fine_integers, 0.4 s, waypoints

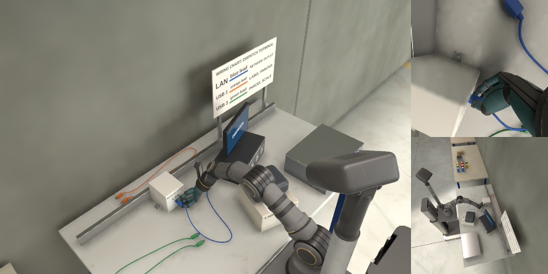R 629 89 42, 46 86 -20, -11 -16 -98, 6, tips 11 31 103, 18 50 105, 0 50 105. Base. Camera -195 674 1219, 57 -52 -64, -70 -71 -4
62864,8931,4191,-17224,4529,-3411,642,1083,3099,10337,1824,4954,10494,35,5047,10515,0,0,0

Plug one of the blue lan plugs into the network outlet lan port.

62664,8756,4532,-17265,4634,-3283,950,1093,2979,10344,1846,5069,10500,58,5162,10523,18,4,-1
